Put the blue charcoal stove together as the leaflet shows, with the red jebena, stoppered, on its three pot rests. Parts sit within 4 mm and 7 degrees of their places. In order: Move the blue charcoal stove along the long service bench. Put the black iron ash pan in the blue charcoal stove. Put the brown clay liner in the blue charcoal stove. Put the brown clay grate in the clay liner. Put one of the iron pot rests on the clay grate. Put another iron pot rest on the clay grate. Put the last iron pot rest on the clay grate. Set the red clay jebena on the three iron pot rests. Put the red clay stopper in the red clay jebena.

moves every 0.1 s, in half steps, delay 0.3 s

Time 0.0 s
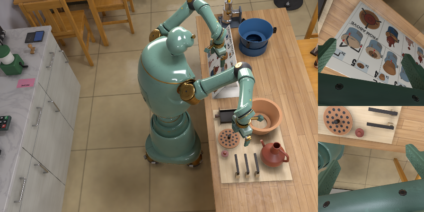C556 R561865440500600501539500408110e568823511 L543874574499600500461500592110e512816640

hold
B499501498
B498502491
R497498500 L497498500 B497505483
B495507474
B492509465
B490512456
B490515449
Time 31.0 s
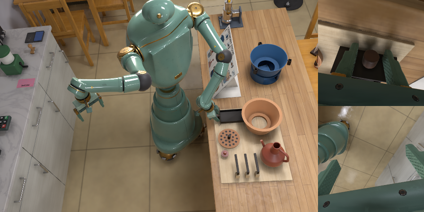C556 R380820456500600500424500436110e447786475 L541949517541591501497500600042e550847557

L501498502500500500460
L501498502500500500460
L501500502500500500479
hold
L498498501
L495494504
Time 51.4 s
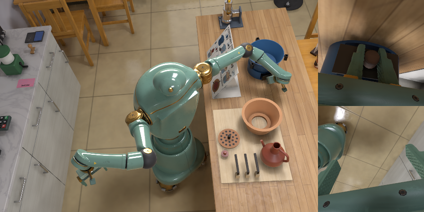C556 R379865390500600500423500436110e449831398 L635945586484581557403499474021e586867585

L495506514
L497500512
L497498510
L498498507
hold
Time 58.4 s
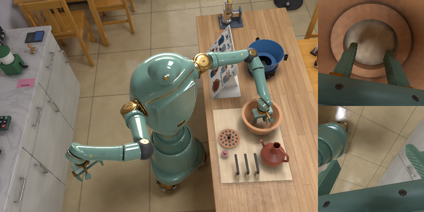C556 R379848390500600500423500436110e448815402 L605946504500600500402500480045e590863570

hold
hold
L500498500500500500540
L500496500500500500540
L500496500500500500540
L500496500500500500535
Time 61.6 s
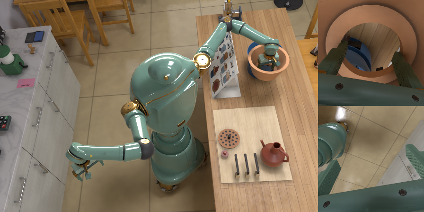C556 R380848390500600500423500436110e448815402 L620902575500600499402500482075e558839613

L518500608e495504504
L519512605
L515526587502498499500
L511534565
L505534539
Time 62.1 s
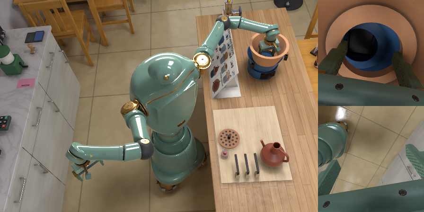C556 R380848390500600500423500436110e448815402 L625904603500600499402500482075e553838615

L501526517
L498508507
hold
L496486501
hold
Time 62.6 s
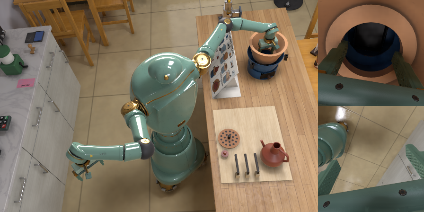C556 R380848390500600500423500436110e448815402 L628916615500600499402500481075e556842614

hold
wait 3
L496488498
L496504498
L495524497
L498540497
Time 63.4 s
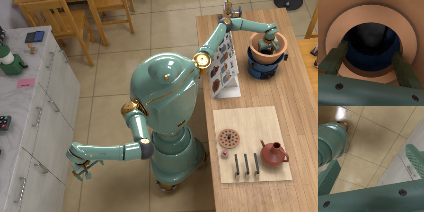C556 R380848390500600500423500436110e448815402 L628916616500600500402500481075e556842614

L498546497502500499500
L496538498e508520497
L494526499
L496514501
L497508500
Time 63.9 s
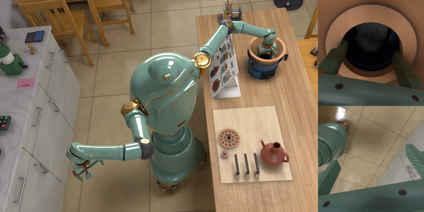C556 R380848390500600500423500436110e448815402 L628928615501600500402501481075e558846613

L498502497
L496504498
hold
hold
hold
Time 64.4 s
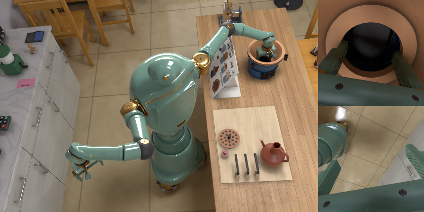C556 R379848390500600500423500436110e448815402 L627933615501600500402501481075e560849612

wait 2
L496504498501500502490
L496502498501500502490
L497496500500500500490
L498482501500500500480
L498466501
L499448498
L496422495e477476513
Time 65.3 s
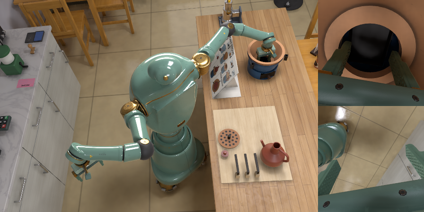C556 R379848390500600500423500436110e448815402 L627933615501600500402501481063e560848612

L493400488
L485388471503500500500
L475390451504500502500
L465404429504500502500e473460508
L459422412504500502500e475472507
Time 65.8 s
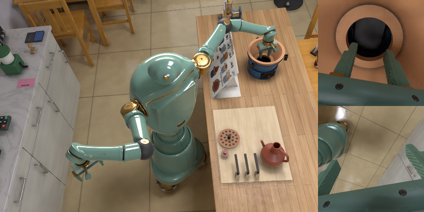C556 R379848390500600500423500436110e448815402 L626916614501600500402501481045e555843615

L452444400504500502500e487480503
L448462391505500503500e494484499
L444480386e511496494
L444492384502500503500e519504492
L444502384502500503500e532508485
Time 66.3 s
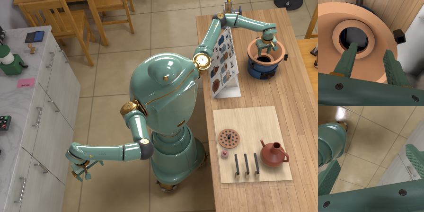C556 R379848390500600500423500436110e448815402 L617893595501600504402502481045e548833617

L443512382502500503500e545518480
L446518385502500503500
L446520385504500502500
L444526386
L446530385504500502500
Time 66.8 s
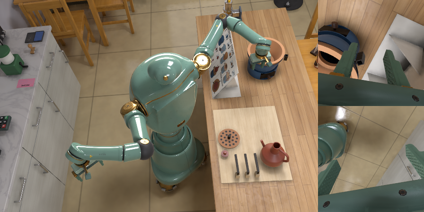C556 R379848390500600500423500436110e448815402 L603892565499600509402501481045e554834614

L447532387
L446532385502500503500
L447530387502500503500
L447530387504500502500
L448530388e557556372
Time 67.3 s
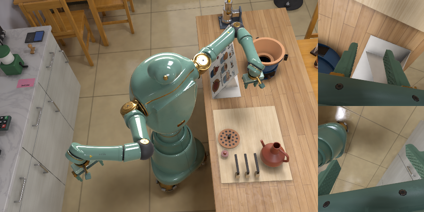C556 R379848390500600500423500436110e448815402 L589899535498599513402501481045e574842599

L448530388503500500500
L448530388503500500500
L447532389504500502500
L448532391
L449534390501500502500e491524372
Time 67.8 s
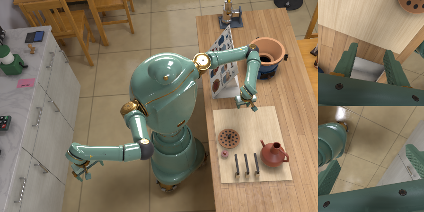C556 R379848390500600500423500436110e448815402 L575907505497599517402500480045e592857567

L453540397e482524387
L461546411500500500500e477526406
L473550443
L487544470
L497528490
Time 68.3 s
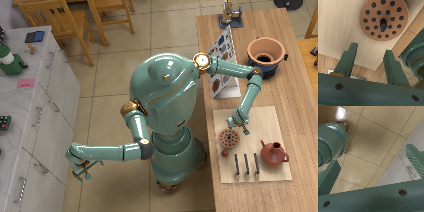C556 R379848390500600500423500436110e448815402 L561916477495598520402499480045e592866533

hold
hold
hold
hold
hold
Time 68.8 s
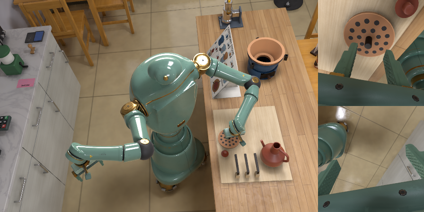C556 R379848390500600500423500436110e448815402 L557925468495598521402499480045e588871524

L501500502
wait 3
L497510515
L495526532
L491550547502500499500
L488566550
L492572535e494526528
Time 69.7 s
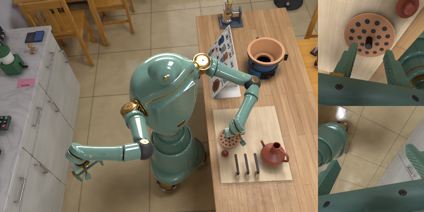C556 R379848390500600500423500436110e448815402 L557926469495598520402499480045e588871526

L498566517
L498550504
L498534501
L500516500
hold
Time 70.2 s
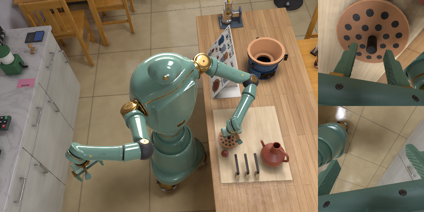C556 R379848390500600500423500436110e448815402 L555942479496598521402500480045e587878533

L500500500
hold
L500500500500500500460
L500498500500500500460
L500498500500500500467
hold
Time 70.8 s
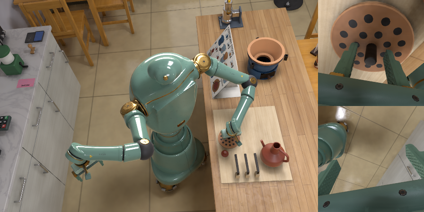C556 R379848390500600500423500436110e448815402 L555946479496598521402500480045e586881534

L501498502
L505492503
L509482505
L516466508
L522450516
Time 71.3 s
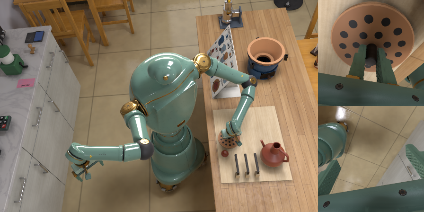C556 R379848390500600500423500436110e448815402 L555946479496598521402500480018e586880534

L533432535
L544418557
L550420580
L553428593
L554438605
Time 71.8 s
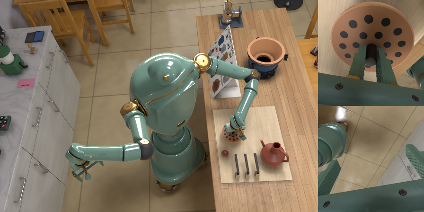C556 R379848390500600500423500436110e448815402 L562934484496598520402500480018e590874539

L553444611
L553450613
L553456613
L552458615
L552458615
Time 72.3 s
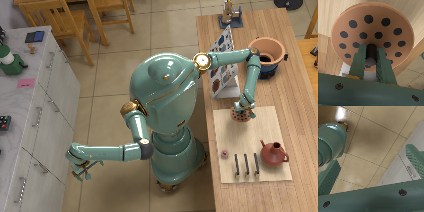C556 R379848390500600500423500436110e448815402 L576918510496598520402500480018e591858567

L553458613
L554458615
L553458616
L554458618e428468561
L553458616e434472549
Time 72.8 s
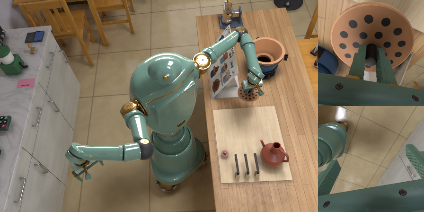C556 R379848390500600500423500436110e448815402 L591907539496598520402500480018e577845597

L554458615e444472536
L554458615e454472526
L556458616e462472517
L556460616e475478510
L557464618
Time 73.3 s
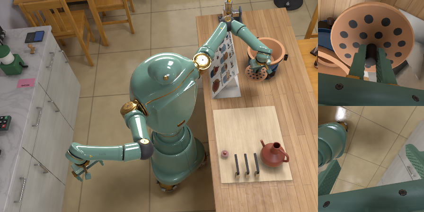C556 R379848390500600500423500436110e448815402 L605896569496598520402500480018e559837611

L556470621
L555480619
L549502609e515506493
L542524589503500500500
L528540559
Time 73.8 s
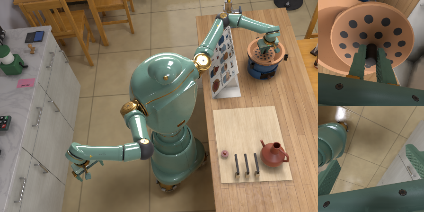C556 R379848390500600500423500436110e448815402 L620888600496598520402500480018e553831614

L515542532
L504528512
hold
hold
hold
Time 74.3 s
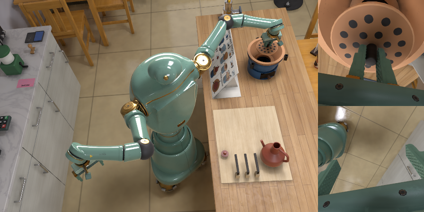C556 R380848390500600500423500436110e448815402 L628896616496598521402500480018e557834612

L500514500
L499532498
L499552498498500501500
L499564498
L499572498e507532499
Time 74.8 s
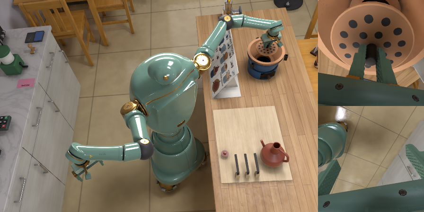C556 R379848390500600500423500436110e448815402 L627898616496598521402500480018e557835612

L499570498
L499558498
L497544500
L499534498499500498500
L499526498
